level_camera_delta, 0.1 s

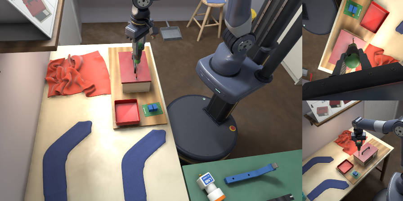R -7 560 682, -1 100 0, -59 0 -80, 32. Base. Camera 843, 6 80 60, 100 -8 0

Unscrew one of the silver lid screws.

R500502501501489500468
